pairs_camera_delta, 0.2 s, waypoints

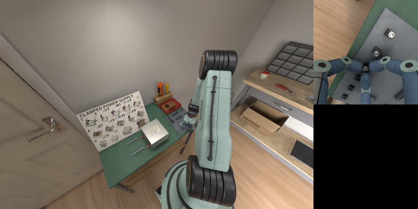R 252 181 867, 0 69 72, -56 -60 57, 14, tips 0 -15 132, 13 7 133, -13 8 132. Base. Camera 769, 0 -68 -73

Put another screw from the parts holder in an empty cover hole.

position x=-1 y=+1 z=+0 rotation rx=-0.1 ry=+0.2 rz=+0.3 grip=+1 thumb thumb_x=+0 thumb_y=+0 thumb_z=+0 index index_x=+0 index_y=+0 index_z=+0 middle middle_x=+0 middle_y=+0 middle_z=+0 | base forward=+0 left=+0 turn_left=+0.0
